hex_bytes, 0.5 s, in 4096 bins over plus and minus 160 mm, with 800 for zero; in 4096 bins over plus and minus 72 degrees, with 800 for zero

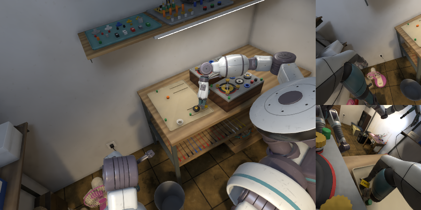R 182 920 902, 0 100 0, -42 0 -91, 13, tips 21 35 153, 23 82 154, 8 54 93. L -232 651 308, 0 100 0, 69 0 -72, 119, tips 21 14 152, 30 -130 154, 6 -130 154. Base. Camera 944, -11 69 72, 99 16 0

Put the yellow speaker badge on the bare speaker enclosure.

8047FB7E7800800800F9C80C85A7F38097C97F58037F17D4800800800800800800000800800800800800800800800800800800800
